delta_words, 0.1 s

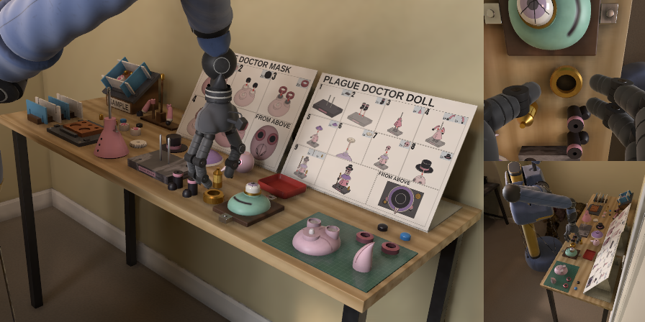R -37 491 1182, 1 100 -1, -73 0 -68, 55, tips 0 -39 177, 15 38 178, -15 38 178. Base. Camera 559, 2 36 93, 100 -5 0

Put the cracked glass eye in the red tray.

R right 22 up 29 near 11 cw 9 open 1t500499500i500501500m500500500 B500500500
